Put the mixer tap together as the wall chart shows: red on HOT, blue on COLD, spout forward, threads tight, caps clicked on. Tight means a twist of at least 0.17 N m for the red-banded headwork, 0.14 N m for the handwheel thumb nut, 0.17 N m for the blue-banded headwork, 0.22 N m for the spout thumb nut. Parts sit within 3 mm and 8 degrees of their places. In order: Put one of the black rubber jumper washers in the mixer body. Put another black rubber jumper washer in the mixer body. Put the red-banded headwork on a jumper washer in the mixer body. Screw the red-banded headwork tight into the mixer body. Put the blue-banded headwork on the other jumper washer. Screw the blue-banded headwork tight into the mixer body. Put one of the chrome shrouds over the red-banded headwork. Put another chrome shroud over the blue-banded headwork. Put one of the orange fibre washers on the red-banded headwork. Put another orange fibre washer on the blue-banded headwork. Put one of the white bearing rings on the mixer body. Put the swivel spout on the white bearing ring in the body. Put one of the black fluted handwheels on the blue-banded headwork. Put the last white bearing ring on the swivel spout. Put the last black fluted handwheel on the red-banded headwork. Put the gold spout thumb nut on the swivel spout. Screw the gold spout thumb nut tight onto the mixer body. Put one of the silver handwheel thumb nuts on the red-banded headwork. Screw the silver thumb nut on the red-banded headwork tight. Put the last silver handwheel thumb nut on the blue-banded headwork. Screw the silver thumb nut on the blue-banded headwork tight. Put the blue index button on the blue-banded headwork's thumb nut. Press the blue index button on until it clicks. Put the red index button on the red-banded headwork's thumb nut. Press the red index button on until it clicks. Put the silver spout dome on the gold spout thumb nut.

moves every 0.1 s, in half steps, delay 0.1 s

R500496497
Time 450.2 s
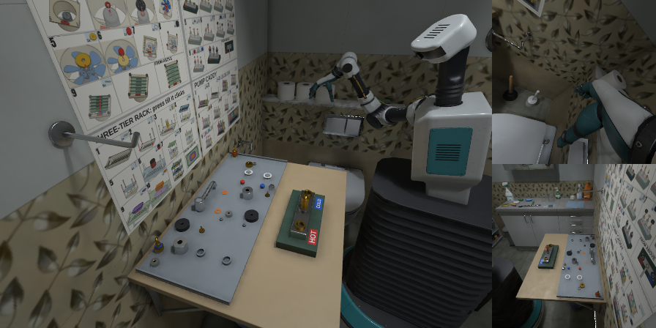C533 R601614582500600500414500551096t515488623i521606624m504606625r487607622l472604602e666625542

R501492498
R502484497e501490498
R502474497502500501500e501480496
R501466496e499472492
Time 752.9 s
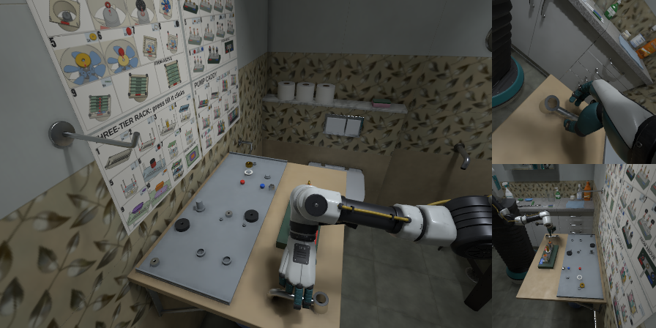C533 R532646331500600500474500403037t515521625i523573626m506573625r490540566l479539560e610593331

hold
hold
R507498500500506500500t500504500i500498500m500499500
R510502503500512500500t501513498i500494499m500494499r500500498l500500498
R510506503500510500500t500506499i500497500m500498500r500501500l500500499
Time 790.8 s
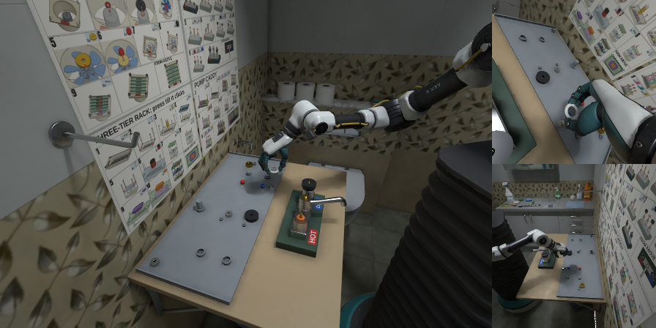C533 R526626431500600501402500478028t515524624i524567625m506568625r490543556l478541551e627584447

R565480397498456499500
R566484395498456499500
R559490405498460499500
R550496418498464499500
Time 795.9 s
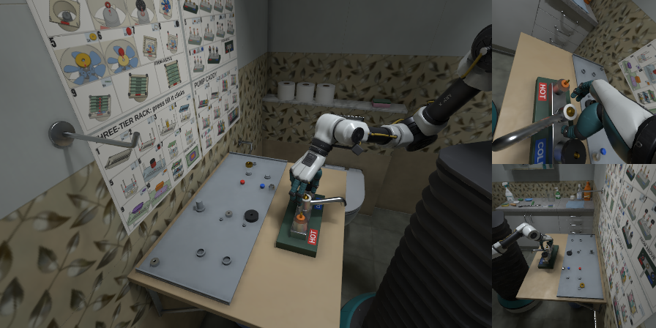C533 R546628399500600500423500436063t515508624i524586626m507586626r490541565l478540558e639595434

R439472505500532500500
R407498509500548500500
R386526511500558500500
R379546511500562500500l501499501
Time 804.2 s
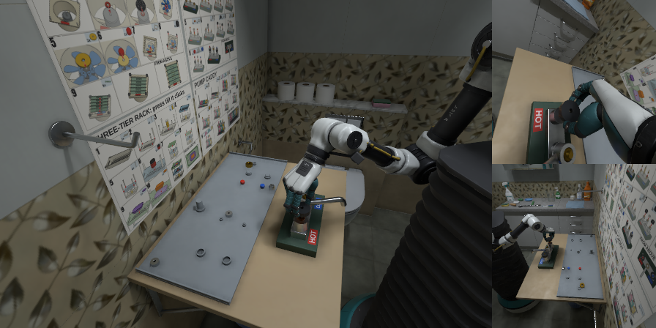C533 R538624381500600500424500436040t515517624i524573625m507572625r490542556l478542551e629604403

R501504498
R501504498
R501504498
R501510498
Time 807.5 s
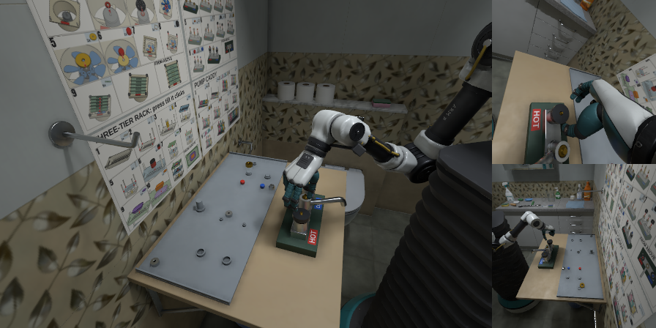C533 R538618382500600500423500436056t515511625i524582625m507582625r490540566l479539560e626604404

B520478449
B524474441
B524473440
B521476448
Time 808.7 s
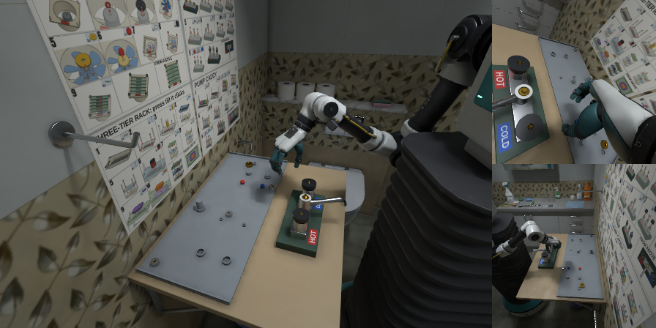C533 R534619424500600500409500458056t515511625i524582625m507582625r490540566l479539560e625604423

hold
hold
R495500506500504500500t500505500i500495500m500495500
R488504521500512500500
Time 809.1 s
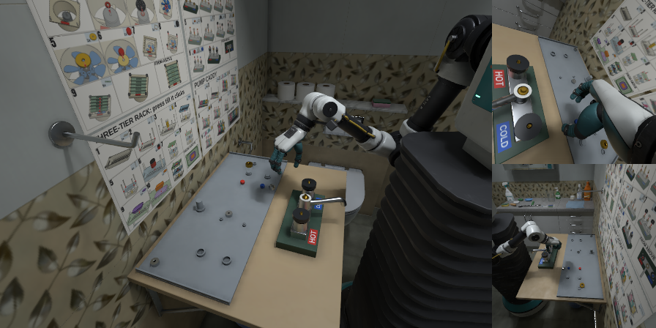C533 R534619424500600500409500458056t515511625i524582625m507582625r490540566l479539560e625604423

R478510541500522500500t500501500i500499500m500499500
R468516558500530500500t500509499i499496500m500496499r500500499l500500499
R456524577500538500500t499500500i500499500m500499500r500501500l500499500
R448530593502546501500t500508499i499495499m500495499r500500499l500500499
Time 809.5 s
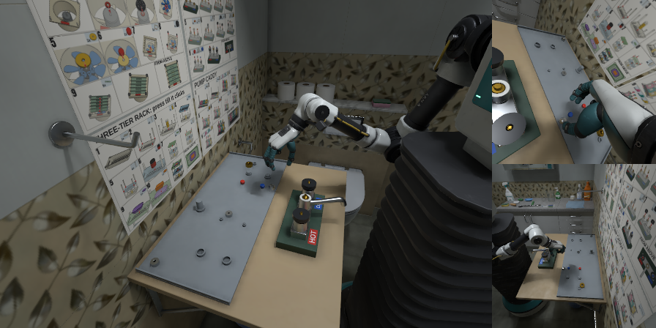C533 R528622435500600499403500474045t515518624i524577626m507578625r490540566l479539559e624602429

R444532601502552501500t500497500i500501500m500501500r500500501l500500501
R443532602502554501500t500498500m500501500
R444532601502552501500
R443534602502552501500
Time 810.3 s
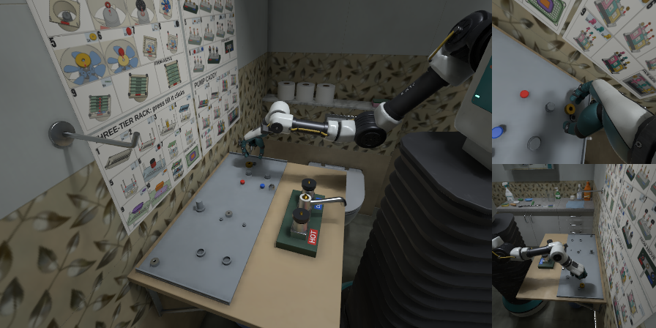C533 R505638478501600499411501546046t515516624i523577626m507577625r490540566l479539559e603592438

R480530535503522502500
R492526514
R499522502
R501516498
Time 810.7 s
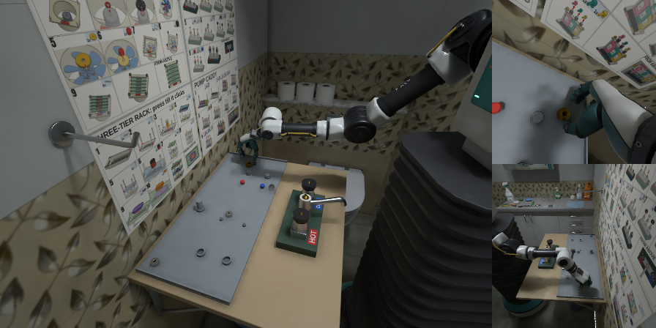C533 R501645485500600500418500557046t515516624i523577626m507577625r490540566l479539559e594587437

R502512497
R502506497
R502500497500502500500
hold
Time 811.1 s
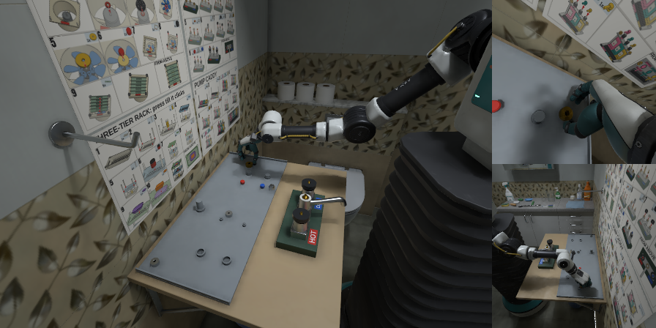C533 R501648485500600500418500557046t515516624i523577626m507577625r490540566l479539559e593587437

hold
R501496498
hold
R501500498
R504506498
R504512498
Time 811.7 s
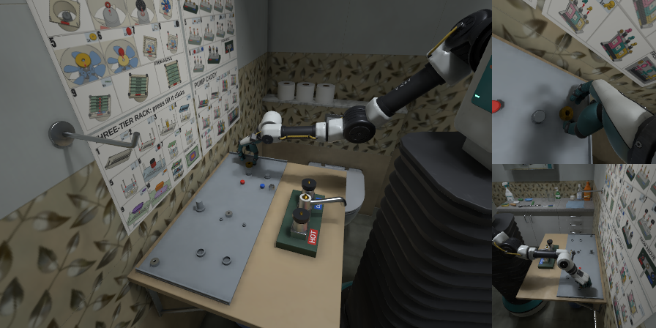C533 R501648485500600500418500557046t515516624i523577626m507577625r490540566l479539559e592587437

R502518497
R501516498
R501512498
R501504498
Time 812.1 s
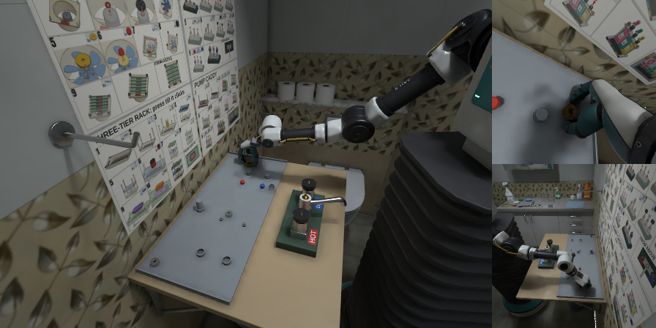C533 R501652485500600500418500557046t515516624i523577626m507577625r490540566l479539559e591586436

R502500497
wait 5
R504496498
hold
hold
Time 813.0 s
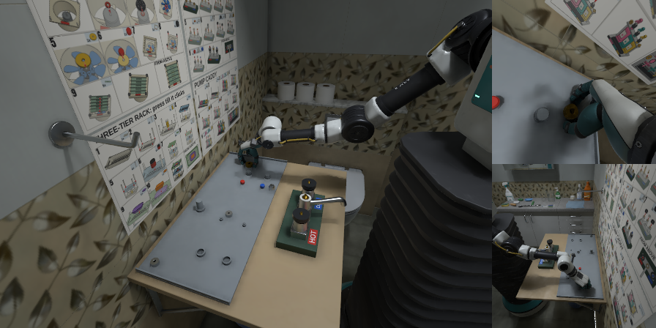C533 R501653485500600500418500557046t515516624i524577626m507577625r490540566l479539559e591586436

hold
Rt500505500i500495500m500495500
hold
Rt500505500i500495500m500495500
Rt500504500i500494500m500495500
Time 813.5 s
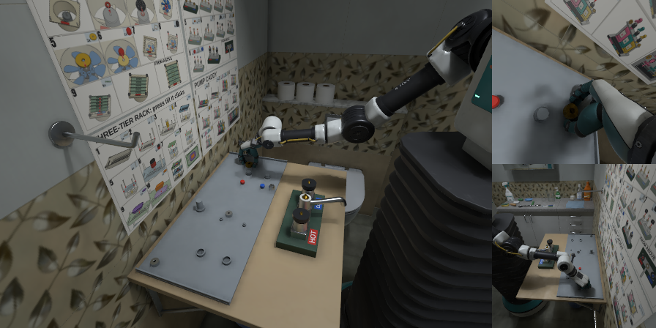C533 R501653485500600500418500557038t515520624i524574626m507573625r490540566l479539559e591586436

Rt500504500i500494500m500495500
Rt500504500i500494500m500495500
Rt500504500i500494500m500495500
Rt500504500i500493500m500495500
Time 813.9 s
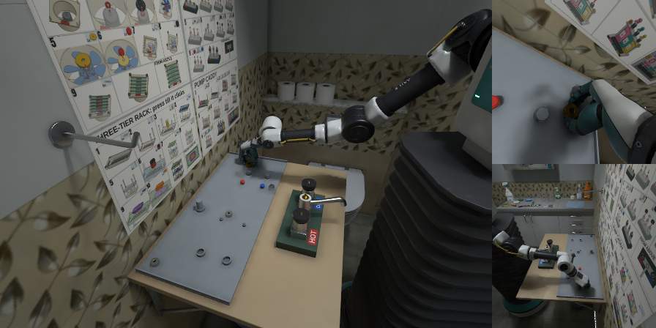C533 R501653485500600500418500557029t515524624i524569626m507568625r490540566l479539559e591586436

Rt500500499i500497499m500499500
Rt500505499i499497499m500498499r500500499
Rt501510497i499496498m500497498r500500497l500500498
Rt501513497i499494498m499495498l501500497
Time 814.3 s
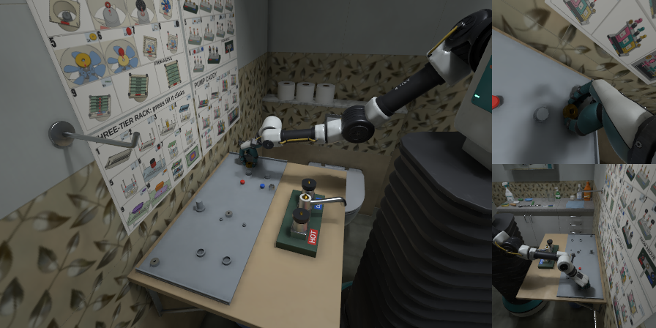C533 R501653485500600500418500557027t515524624i524567626m507566625r490540566l479539559e591586436

R503492500r500500497
R501484498t501511498r500500497l501501497
R501470498r500500497
R501456498r500500497l500500498
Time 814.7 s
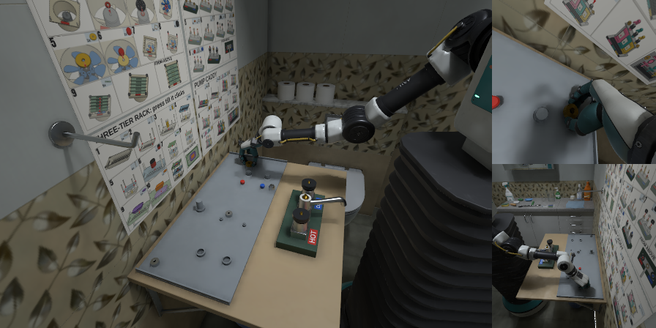C533 R501652485500600500418500557026t515526624i524566625m506566625r490540562l479540556e592586436

R501452498r500500497l500500498
R501460498
R502474497r500501497l500501498
R501486498
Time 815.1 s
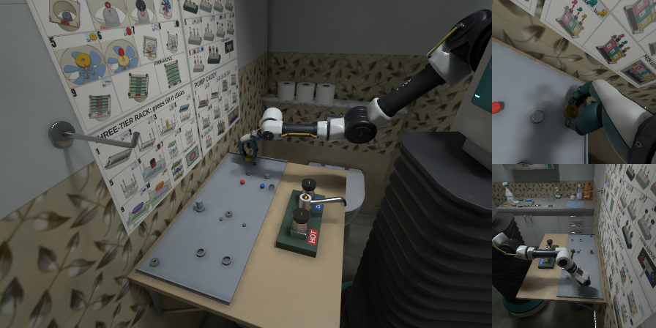C533 R501644485500600500418500557026t515526624i524566625m506566625r491540559l479540553e594588437

R501492498
Ri499494499r499501499l500501499
hold
B499502500
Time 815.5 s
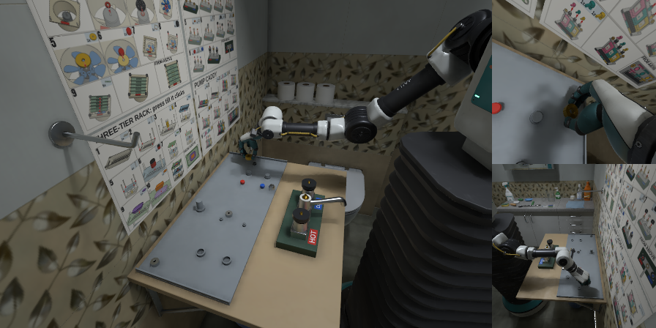C533 R501643485500600500418500557026t515526624i524566625m506566625r490541557l478541552e594588437

Rr500501499 B497508500
B493517500
B489526499
B485534499
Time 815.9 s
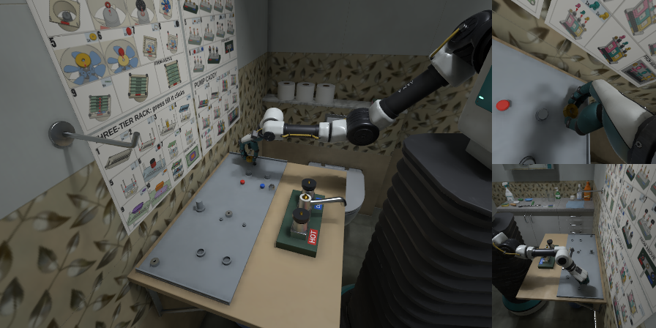C533 R503644480500600499418501558025t515526624i524566626m506566625r490542556l478542551e596588434

B482542499
B480547499
B479550499
B478552499
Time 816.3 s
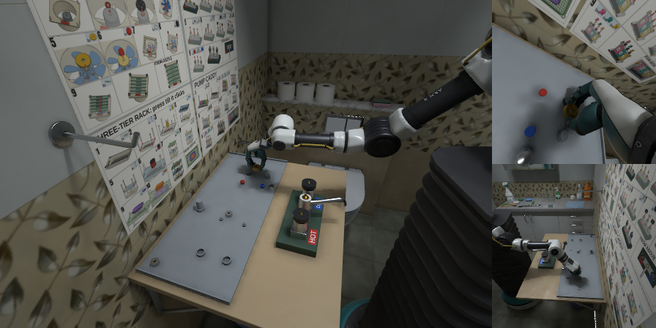C533 R510643461500600500418500558025t515526624i524566626m506566625r490542556l478542551e602588416

B477553499
B478552499
B479550499
B481545499
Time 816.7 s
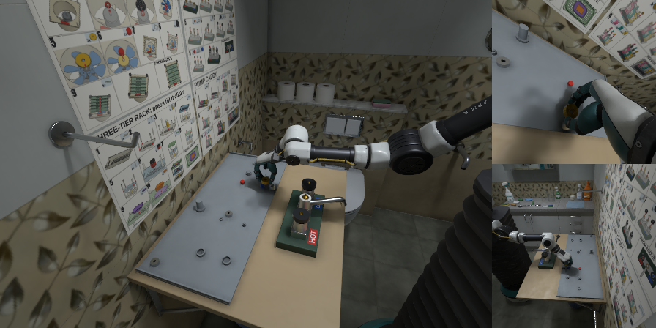C533 R518643438500600500419500558025t515526624i524566626m506566625r490542556l478542551e610588393

B483540499
B486534499
B489526500
B493517500
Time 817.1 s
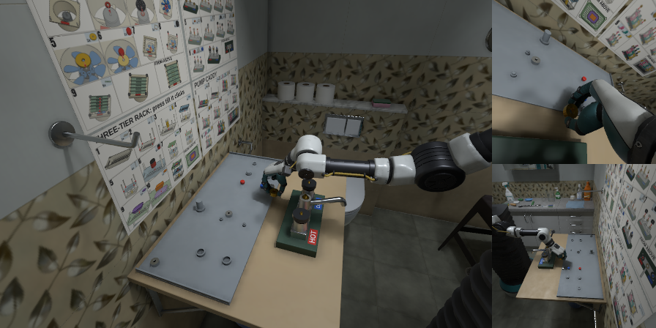C533 R524643421500600500419500558025t515526624i524566626m506566625r490542556l478542551e615587375

B496508500
hold
hold
Rt500511497m501495498r500501499
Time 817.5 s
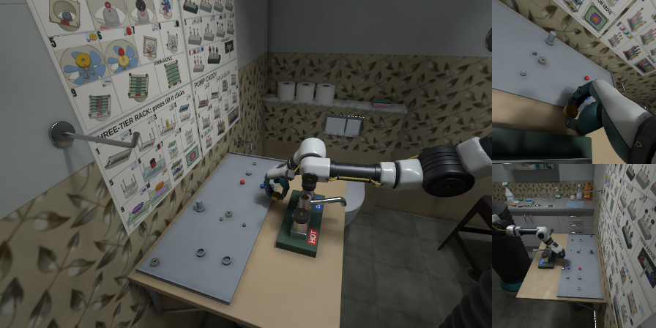C533 R525643418500600500419500558025t515526624i524566626m506566625r490542556l478542551e617587370

hold
hold
hold
hold
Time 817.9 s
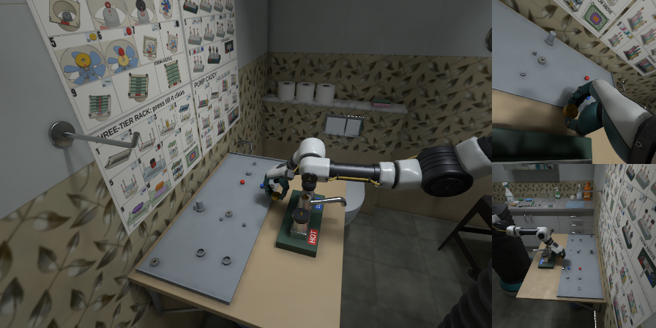C533 R525643418500600500419500558026t514526624i524566626m507566625r490543556l478542551e617588370

hold
hold
hold
R504486495500494500500
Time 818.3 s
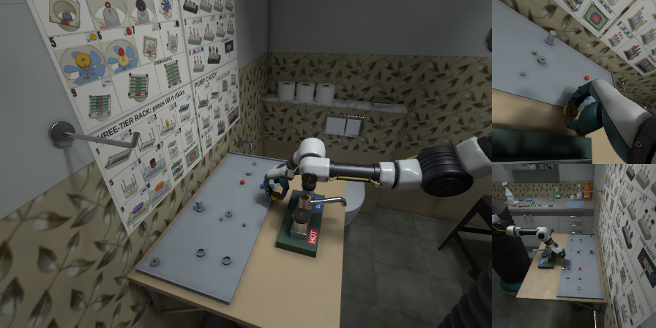C533 R525643418500600500419500558026t514526624i524566626m507566625r490543556l478542551e617588370

R509476491500484500500
R517464487500460500500
R525456479500436500500
R532448473500416500500
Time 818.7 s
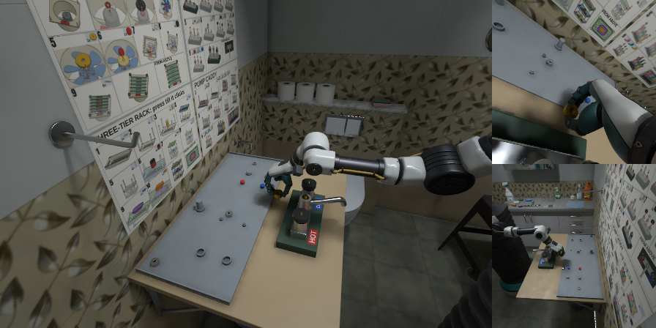C533 R527638416500600500409500541026t514526624i524566626m507566625r490543556l478542551e621589372

R535448469500404500500
R533452467499402502500
R533454467497402500500
R533456467498402499500
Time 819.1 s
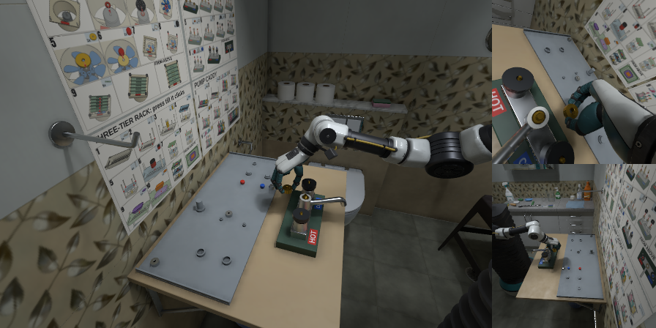C533 R534629410500600501404500473026t514526624i524566626m507566625r490543556l478542551e629586385

R536458467498400499500t502511498i499493498
R536462467497400500500
R535464469497402500500
R532472469498412499500
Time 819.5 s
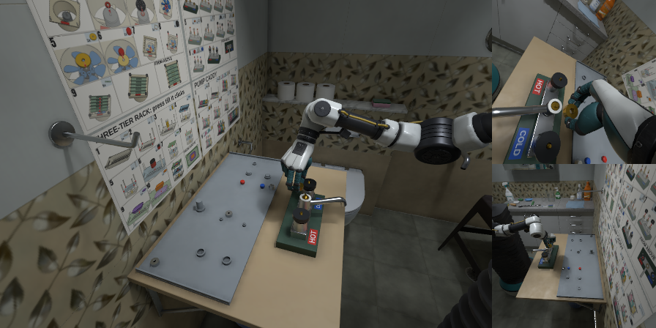C533 R541621404500600501446500416026t515526624i524566625m507566625r490543556l478542551e624579390

R527480473498422499500
R518496481498448499500
R511510491498474499500
R506516495
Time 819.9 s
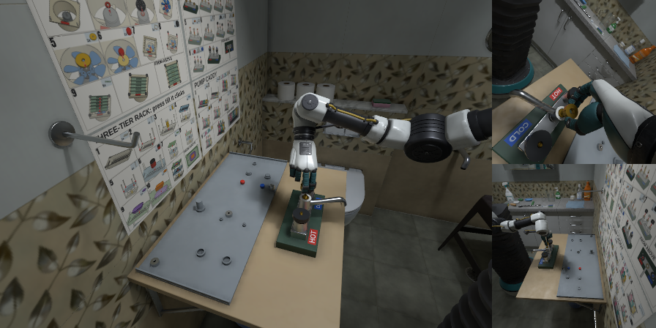C533 R545620399499600500490500400026t515526624i524566625m507566625r490543556l478542551e614574387

R504514498501498498500
R502510497
R502506497
hold
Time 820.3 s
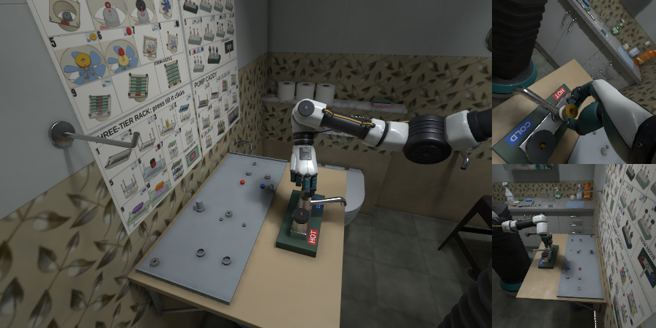C533 R546623399500600500493500400026t515526624i524566625m507566625r490543556l478542551e613574385

R502498497
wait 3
R502496497
R501496496
R501498496
R502500497
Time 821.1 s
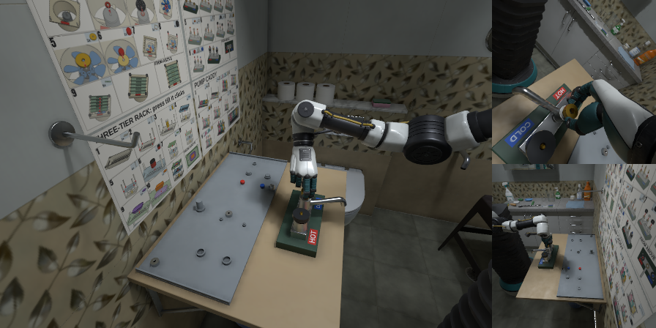C533 R546624399500600500492500400026t515526624i524566625m507566625r490543556l478542551e612575385

R502502497
R502502497
R501500498
R501500498
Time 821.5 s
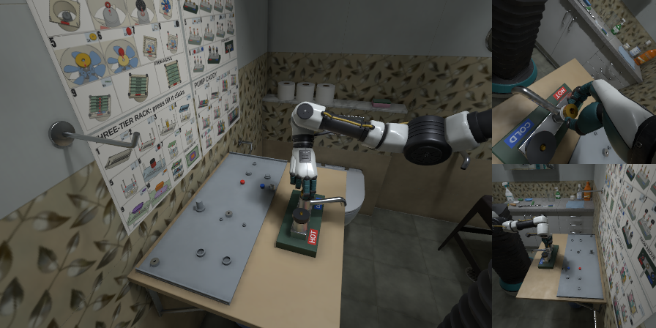C533 R546625399500600500492500400026t515526624i524566625m507566625r490543556l478542551e612575384

R501500498
R502500497
R504498498
hold
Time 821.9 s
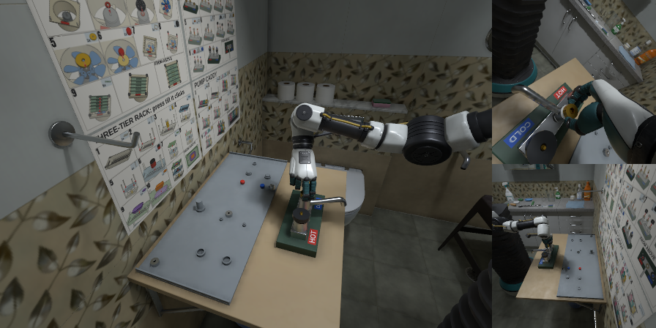C533 R546626399500600500492500400026t515526624i524566625m507566625r490543556l478542551e612575384

hold
hold
R501498498500516500500t502514496i498493498m500494498
R501498498500534500500t503520494i498490497m499491497r500500501
R501496498502554501500t503521494i498489497
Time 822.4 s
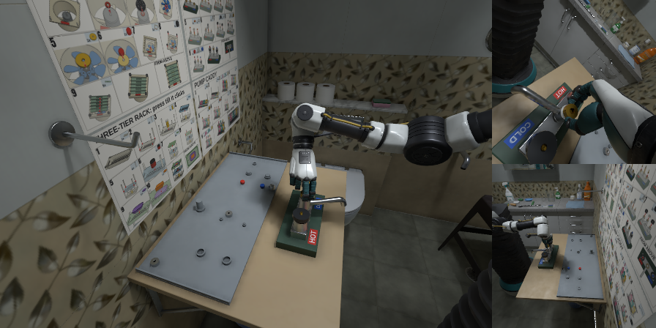C533 R546626399500600500488500401025t515526624i524566625m507566625r490543556l478542551e613575385

R501496498502572501500
R501498498499588502500m500491497r499501499
R501498498499596502500
R502496497499598502500
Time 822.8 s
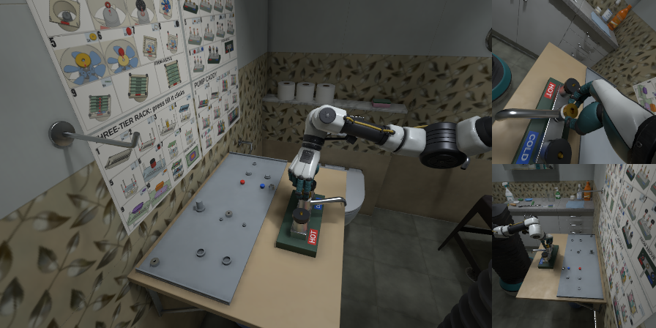C533 R546626399501600500442500419024t516527624i524566625m506566625r490543556l478542551e630582390

R502496497502598501500
R501498498502600501500
R500496497500602500500
R500496497500602500500
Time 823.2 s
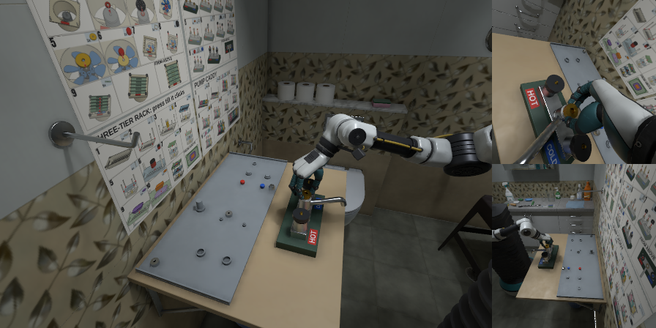C533 R546626399501600500405500468024t515527624i524566625m506566625r490543556l478542551e645590387

R501498498502604501500
R501496498503606500500
R501496498501610498500
R501498498501612498500
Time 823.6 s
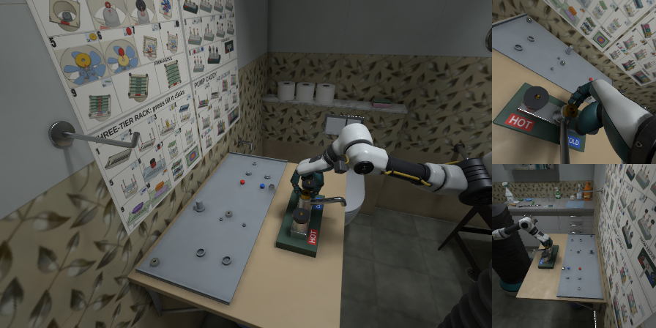C533 R546626399500600499414500551025t516527624i524566626m506566625r489543556l478542551e642599369

R501498498501612498500
R501496498501612498500t501520494
R501496498502612497500
R500496497502612497500
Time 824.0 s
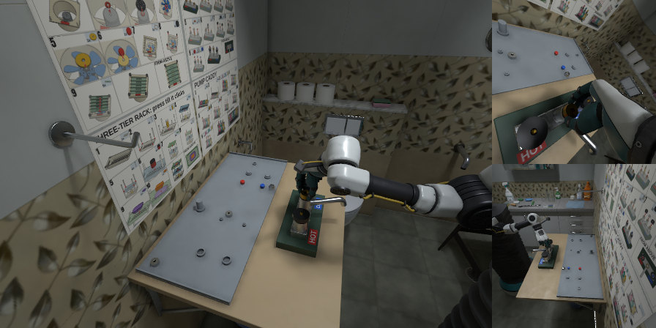C533 R546626399499600499479501598024t516526624i524566625m506566625r489543556l478542551e627598354

R501496498501612498500
R502496497501598498500
R502496497500558497500
hold
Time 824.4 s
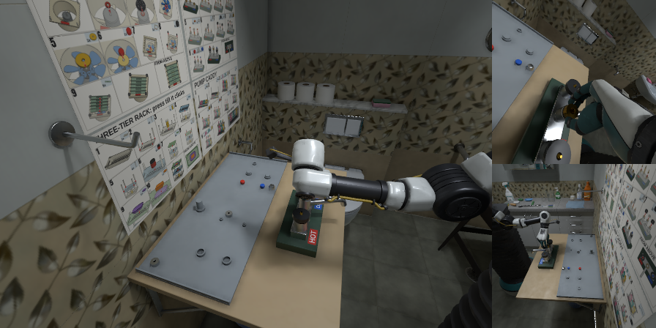C533 R546626399499600500554500584024t514527624i524565625m506566625r489543556l478542551e608587352

R504494498500504500500
hold
hold
R501496498500498500500t502514497i499493498m500494498
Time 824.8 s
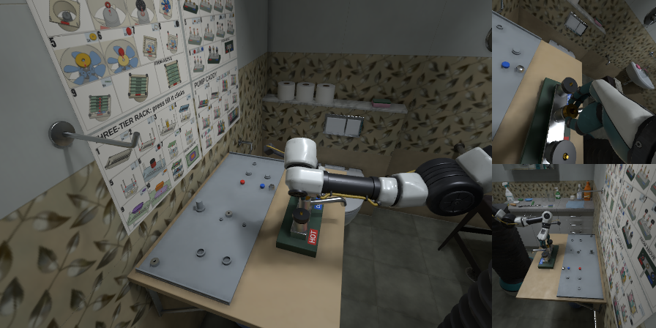C533 R546626399500600500561500579024t515526624i524565625m506566625r489543556l478542551e606585352

R501496498500494500500t500503500i500498500m500498500
R502496497500484500500t500498500i500502500m500501500
R502496497500474500500t500497500i500504500m500504500
R501498498500452500500t499496500i500505500m500505500
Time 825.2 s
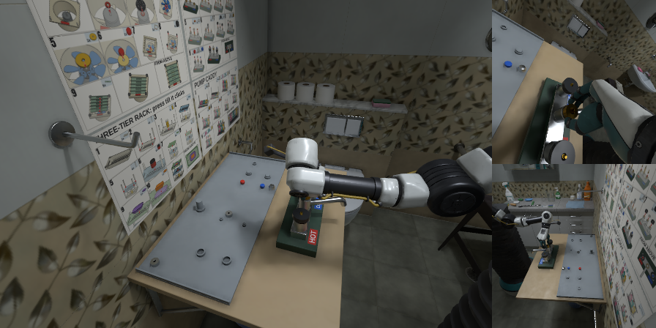C533 R546626399500600500557500582027t515525625i524566626m506567626r489543556l478542551e607586352

R501498498500430500500m500504500
R502498497500410500500t500498500
R501496498502394501500i500502500r500498504l500499502
R501496498502388501500t501500500r500499503l501498505
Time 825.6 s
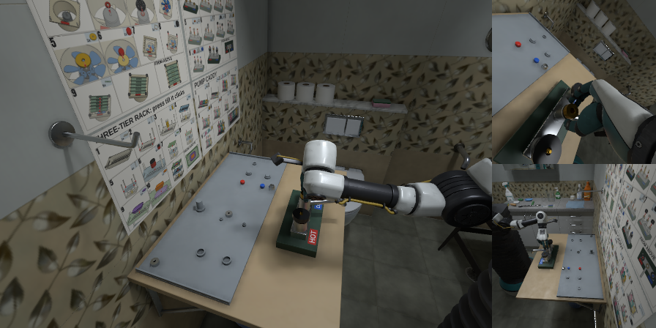C533 R546626399500600499512501599035t514521625i524571626m506571625r489543556l478542551e619594351

R501498498500388500500i499501500r500498507l500499504
R501498498499388502500r500499504
R501496498499388502500l500500502
R501496498499388502500r500500502
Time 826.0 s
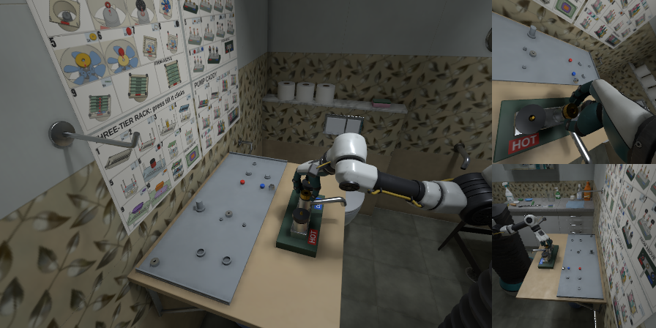C533 R546627399501600500435500576036t515521625i524572626m506572625r490541562l478540556e636600360

R500496497499392502500
R501496496499396502500r500500502l500500502
R502496497497398500500r500500502
R501496498497400500500
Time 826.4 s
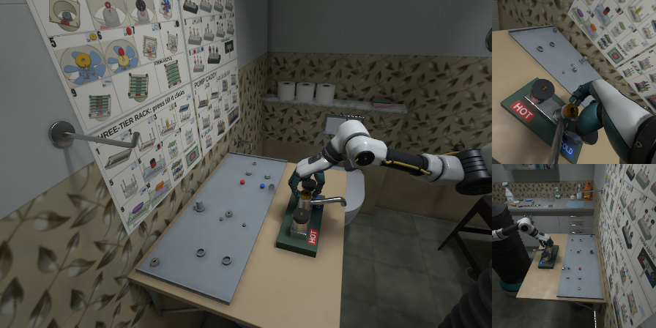C533 R546627399500600501400500506036t515521625i523572626m506572625r490541564l478540557e646594381

R500496500497400500500l501500501
R498496499498402499500r500499501
R498494499498400499500
R498494499498400499500l500499501
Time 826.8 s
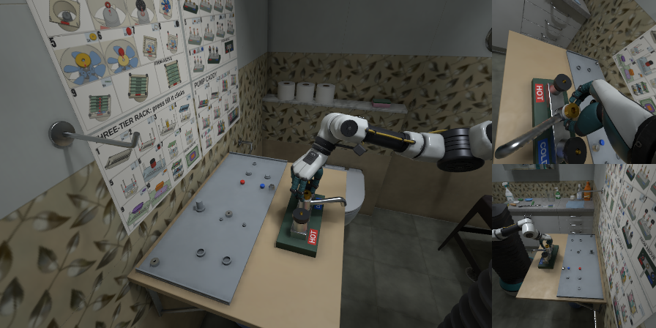C533 R546627399500600501422501437036t515521625i523572626m506572625r490541565l478540559e638585391

R501494498498398499500
R501494496498404499500
R502494494498440499500
R504494495498478499500l501500500
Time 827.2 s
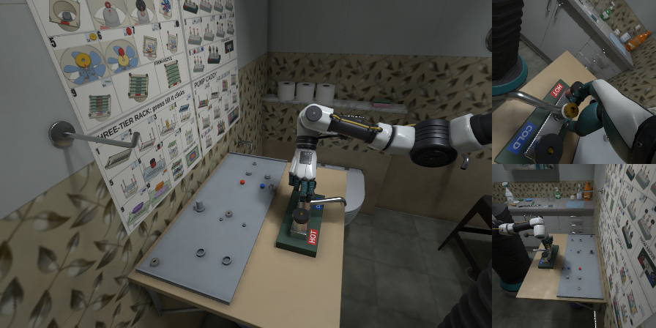C533 R546627399499600501483500401036t515521625i523572626m506572625r490540566l478539560e616577386

hold
hold
hold
hold
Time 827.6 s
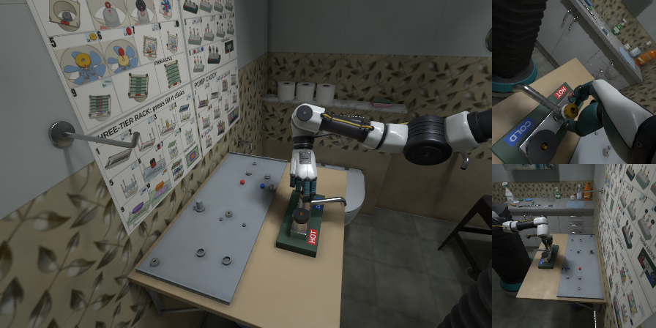C533 R546626399499600500493500400036t515521625i523572626m506572625r490540566l479539560e612575384

R501496496
R501496496
hold
hold
